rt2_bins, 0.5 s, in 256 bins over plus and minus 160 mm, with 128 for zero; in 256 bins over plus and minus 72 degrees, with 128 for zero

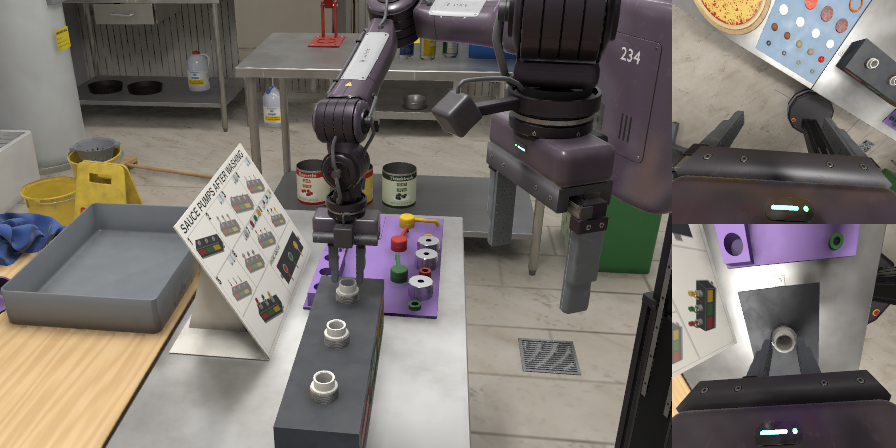R 438 -247 958, 0 0 -100, -90 44 0, 33. L 456 343 1297, 0 0 -100, 0 -100 0, 110. Base. Camera 774 817 1601, -26 -86 -44, -96 29 -2

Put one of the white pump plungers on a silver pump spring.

0 127 125 142 128 128 128 191 128 128 128 128 128 128 0 128 128 128
